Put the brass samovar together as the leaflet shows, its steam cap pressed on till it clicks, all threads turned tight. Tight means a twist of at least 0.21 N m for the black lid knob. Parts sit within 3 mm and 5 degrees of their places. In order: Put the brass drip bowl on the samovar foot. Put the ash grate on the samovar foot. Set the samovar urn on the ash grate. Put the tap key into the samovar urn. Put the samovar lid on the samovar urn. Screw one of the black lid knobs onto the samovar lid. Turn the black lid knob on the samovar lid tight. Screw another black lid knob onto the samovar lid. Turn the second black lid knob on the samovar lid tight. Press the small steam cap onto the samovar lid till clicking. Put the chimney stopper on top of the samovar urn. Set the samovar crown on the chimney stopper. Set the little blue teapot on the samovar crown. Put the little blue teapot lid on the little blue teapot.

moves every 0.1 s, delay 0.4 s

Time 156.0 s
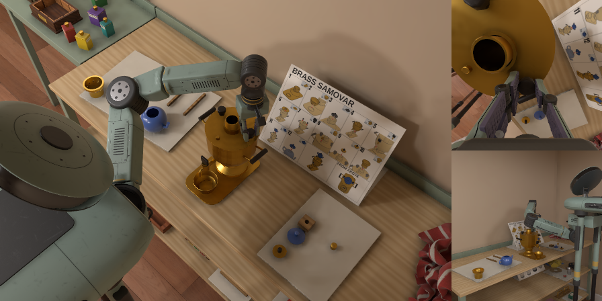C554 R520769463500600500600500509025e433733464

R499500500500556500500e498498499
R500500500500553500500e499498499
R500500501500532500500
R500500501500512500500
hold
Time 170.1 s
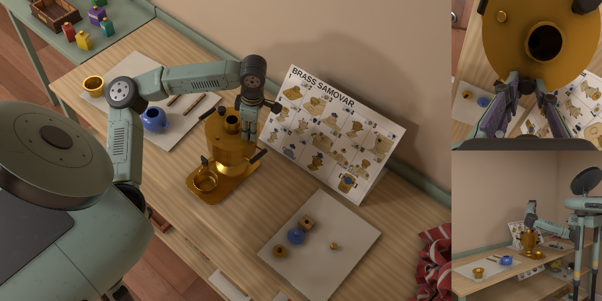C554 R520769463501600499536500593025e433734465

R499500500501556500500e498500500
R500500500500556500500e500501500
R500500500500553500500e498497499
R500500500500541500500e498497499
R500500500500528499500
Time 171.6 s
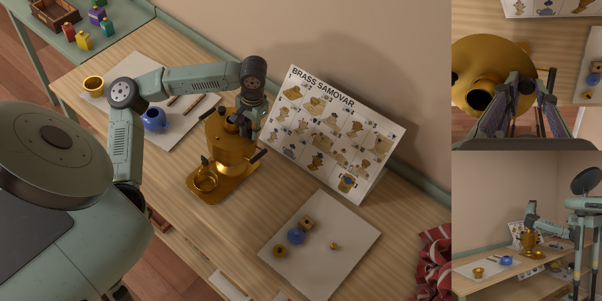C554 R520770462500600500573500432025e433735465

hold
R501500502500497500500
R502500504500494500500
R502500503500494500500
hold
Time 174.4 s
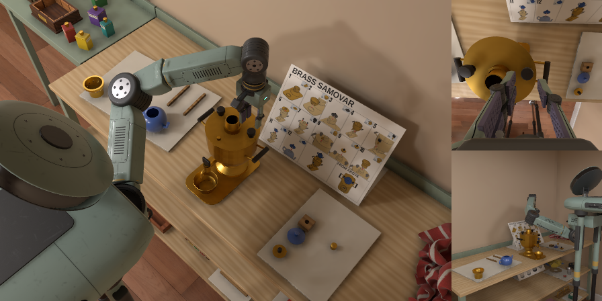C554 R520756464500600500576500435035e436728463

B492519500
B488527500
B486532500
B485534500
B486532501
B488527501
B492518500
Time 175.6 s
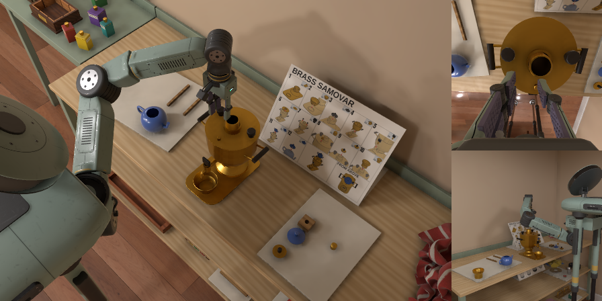C554 R497756472500600500576500435035e413728471

hold
hold
R511499490
R522497479
R533499468500499500500
R538502463
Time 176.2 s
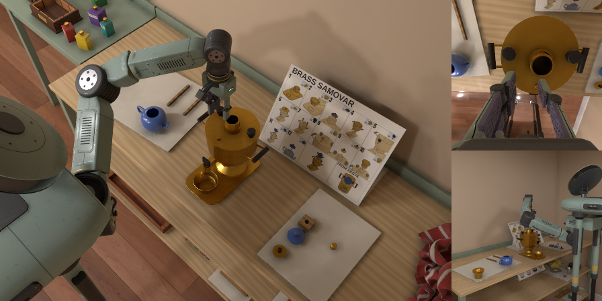C554 R497756472500600500576500435035e413728471

R540507462
R539510463500499500500
R539514462
R539516463
R538519464500499499500
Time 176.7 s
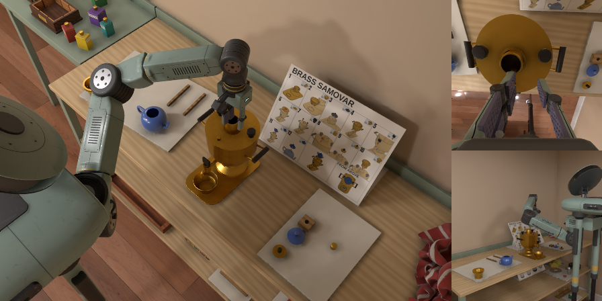C554 R512756458500600500577500436035e430725468

R538521464
R537523465
R536524465500499499500
R536526465
R536528466
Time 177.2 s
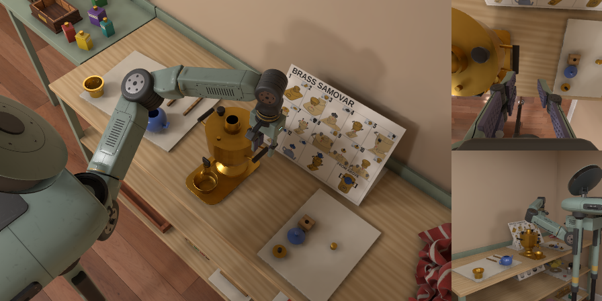C554 R533764439499600500578501437035e452727461

R535529467499499499500
R534530468
R534531468
R534533468500499499497
R533535469
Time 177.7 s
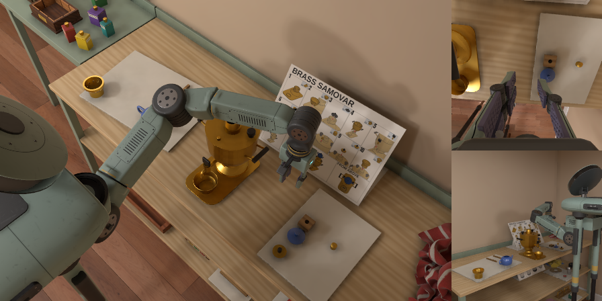C554 R551776422499600501578501438035e468732453

R532536471
R531537471500499499500
R528536474
R522532480
R516526486
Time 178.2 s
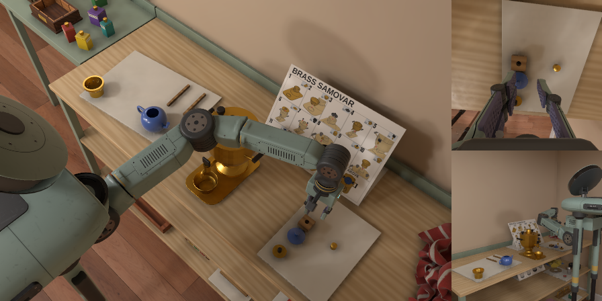C554 R569793406499600500580500440032e486741438

R508514494
R503504499
hold
hold
hold
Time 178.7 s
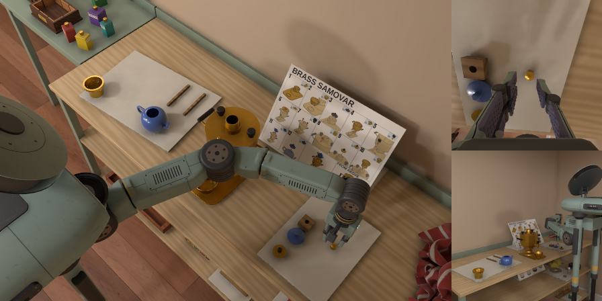C554 R583811394499600500580501440032e497751422

hold
R500509500500500500497
R500517500
R500520500500500500496
R500517500
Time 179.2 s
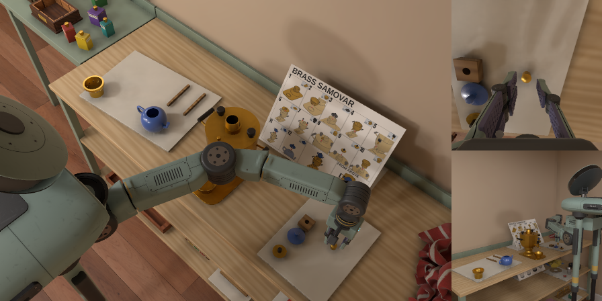C554 R584812393500600500580500440032e498752421

R500510500
R500504500
hold
R500500500500500500472
hold
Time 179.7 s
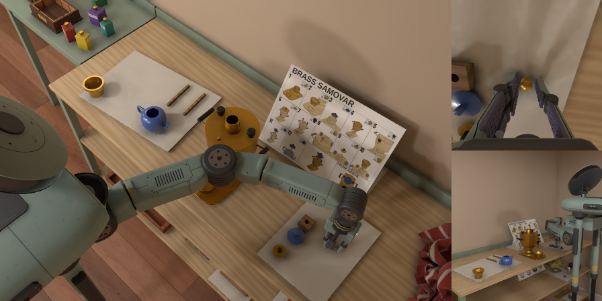C554 R584820393500600500580500440028e498756422

hold
hold
hold
hold
hold
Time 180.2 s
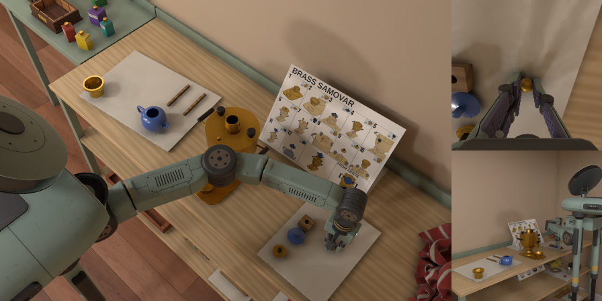C554 R584820393500600500580500440018e498756422

hold
R496486502500499500500
R490473506
R480464512500498500500
R471462517
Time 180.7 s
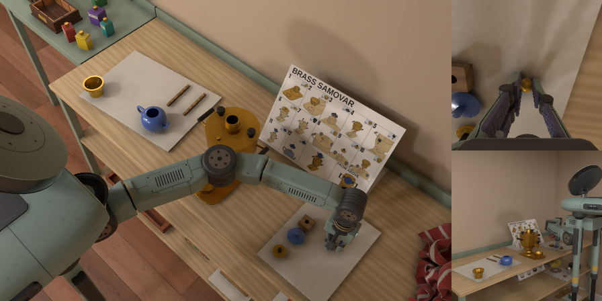C554 R584820393500600500580500440017e498756422

R466462521500498501500
R464465523500497501500
R462466524500497501500
R462467524499498502500
R462469525499498502500e467478528
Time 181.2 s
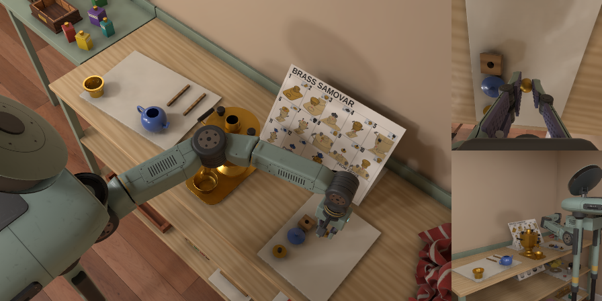C554 R572802400501600500582499443017e489745436

R461470527500497501500e465480527
R462471527e464483525
R461472528500498501500e462484523
R461475528500497501500
R461477529
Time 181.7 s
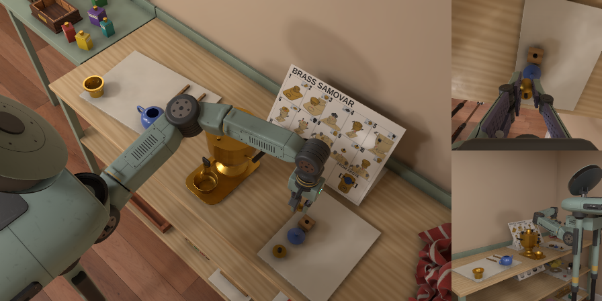C554 R554787411501600500584499446017e474736449

R460477532499498501500
R460479533499498501500
R460482534500497501500
R461485535500497501500
R461488537500498501500
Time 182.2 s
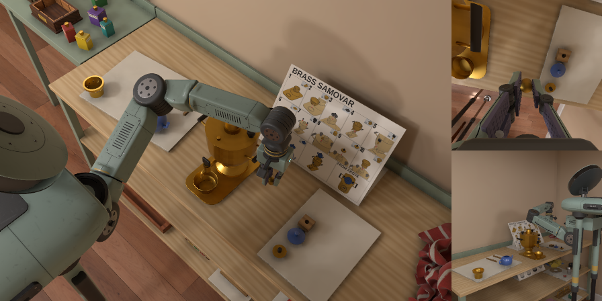C554 R532773425501600501586499450017e453728461

R461492539500498501500
R463497541500497501500
R467502539
R473506534500498501500
R482507524
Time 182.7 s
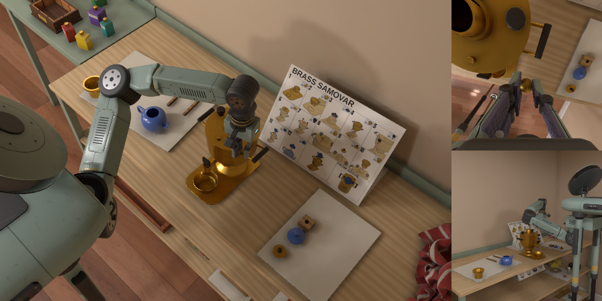C554 R508764445501600501589499454017e424727470

R491505513
hold
hold
hold
hold
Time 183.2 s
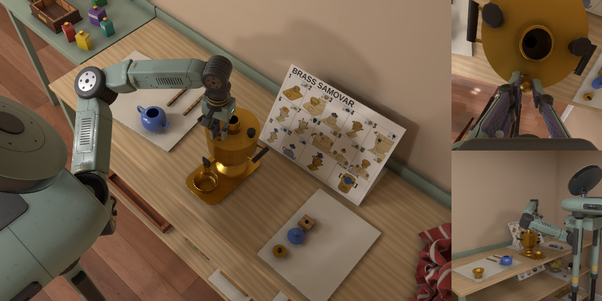C554 R496766460500600500590500457017e411731472

hold
R500501501
R501503501
R501505501
R500505500
R500506500
R500506500
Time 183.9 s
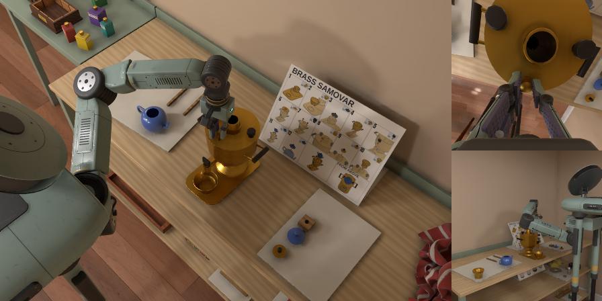C554 R496767460500600500590500457017e410731472

R500506500
R500504500
R500502500
hold
hold
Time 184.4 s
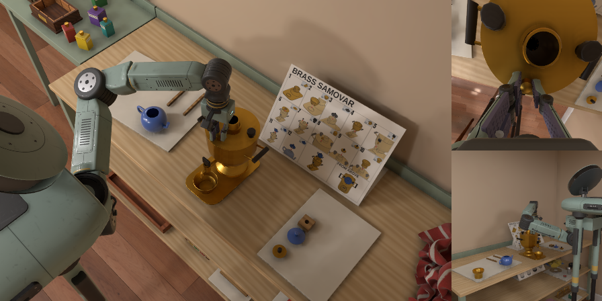C554 R496770460500600500590500457017e410733472

R500503500
R500505500
R500506500
R500506500499500500500
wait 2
R500503500
